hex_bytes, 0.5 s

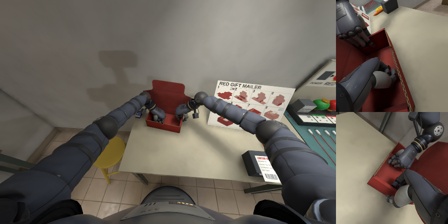R 88 610 441, 9 100 -1, -97 9 23, 8, tips 15 28 124, 16 56 126, 6 45 76, -10 40 66, -22 39 59. L -64 665 442, -12 97 -20, -99 -10 12, 0, tips 32 -61 105, 21 -42 64, 5 -40 64, -10 -37 59, -22 -37 55. Base. Head 0 50. Camera 1441, 0 77 64, 100 0 0

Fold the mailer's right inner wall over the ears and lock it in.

96677680C8007F269BFFF80E8B87DA81F75E7BF8007FA7E27FE8067D18078007DFA3377386C85E82F685FFF8197D97EB800800800800800800800800800800800800800800800800800
